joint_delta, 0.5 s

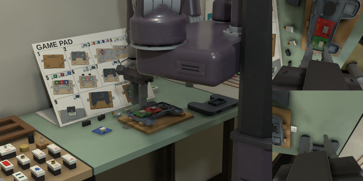R joints 30 34 46 112 0 -11 -40, 263 -305 81, 0 0 -100, 19 -98 0, 34. L joints -43 31 58 76 0 14 -57, 313 -48 75, 1 0 -100, -99 17 -1, 28. Torso joints 807. Base. Camera -493 962 546, 60 -74 -32, -78 -62 -4

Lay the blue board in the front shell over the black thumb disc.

R502500500500500500499500 L708513517521488453373500 B500500500
